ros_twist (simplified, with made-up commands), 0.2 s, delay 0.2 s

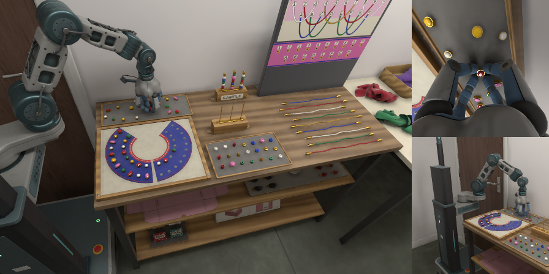R 261 -520 22, 1 0 -100, 44 -90 0, 22, tips 0 -20 157, 21 0 157, 0 20 157, -20 0 157. Base. Camera -612 -480 787, 63 -23 -74, -26 -96 7

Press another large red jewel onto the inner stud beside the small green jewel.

twist: {linear: {x: 0.000, y: 0.000, z: 0.000}, angular: {x: 0.00, y: 0.00, z: 0.00}}
gripper: {position: 0.014}
thumb: {thumb_x: 0.000, thumb_y: -0.002, thumb_z: 0.000}
index: {index_x: -0.005, index_y: 0.000, index_z: 0.000}
middle: {middle_x: 0.000, middle_y: -0.006, middle_z: 0.000}
ring: {ring_x: -0.001, ring_y: 0.000, ring_z: 0.000}
cmd_vel: {linear: {x: 0.000, y: 0.000}, angular: {z: 0.00}}
